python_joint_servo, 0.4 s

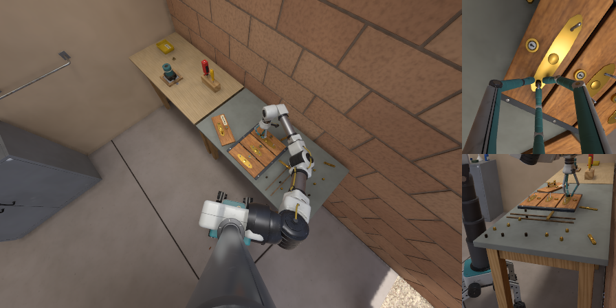R joints 61 19 -59 54 -124 90 62, 654 -104 35, -1 0 -100, -82 57 0, 19, tips 0 -17 200, 13 7 199, -13 7 200. Torso joints 465. Base. Camera 35 5 1124, 35 8 -93, 21 -98 0
arm.servo_j([1.072, 0.330, -1.027, 0.944, -2.165, 1.568, 1.088])
arm.gripper.move(0.019)
arm.move_thumb(0.000, -0.017, 0.200)
arm.move_index(0.013, 0.007, 0.199)
arm.move_middle(-0.013, 0.007, 0.200)
torso.move(0.465)
base.move(0.000, 0.000, 0.000)

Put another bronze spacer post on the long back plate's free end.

arm.servo_j([1.079, 0.356, -1.023, 0.995, -2.152, 1.598, 1.107])
arm.gripper.move(0.026)
arm.move_thumb(0.000, -0.019, 0.200)
arm.move_index(0.017, 0.009, 0.199)
arm.move_middle(-0.017, 0.009, 0.200)
